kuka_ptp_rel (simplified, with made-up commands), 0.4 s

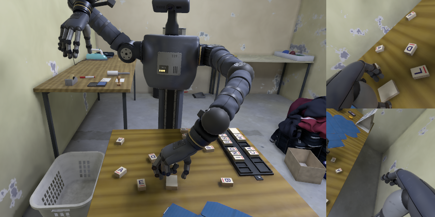R joints -7 132 30 113 111 -60 44, 478 -274 367, 0 0 -100, 100 0 0, 96, tips 15 -12 123, 21 106 124, 4 106 125, -13 107 122, -28 104 102. L joints 86 16 -104 42 135 -62 -73, 669 82 40, 0 0 -100, -10 100 0, 53, tips 14 -12 124, 23 -81 126, 6 -81 125, -10 -40 66, -21 -39 59. Torso joints 648. Base. Camera 1180 111 465, -92 -12 -38, -14 99 3

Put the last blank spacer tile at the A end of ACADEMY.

L: PTP_REL {A1 -1.60, A2 -0.68, A3 0.51, A4 -1.42, A5 -0.41, A6 0.40, A7 -1.08}
L: GRIP(43.4)
L: SET_thumb({thumb_x 1.0, thumb_y -5.2, thumb_z 1.0})
L: SET_index({index_x 0.0, index_y 5.2, index_z 0.0})
L: SET_middle({middle_x 0.0, middle_y 4.1, middle_z 1.0})
